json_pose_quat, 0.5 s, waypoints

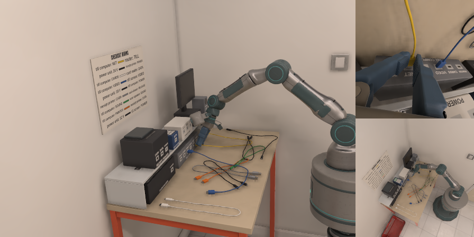R 758 55 868, 33 32 -89, -11 95 30, 12. Base. Camera 8 1621 1594, 46 -83 -31, -88 -46 -8
{"arm": {"position": [0.758, 0.055, 0.868], "rotation": [0.174, -0.028, 0.971, 0.162], "gripper": 0.012}, "base": [0.000, 0.000, 0.000]}

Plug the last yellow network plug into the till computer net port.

{"arm": {"position": [0.763, 0.056, 0.868], "gripper": 0.000}}
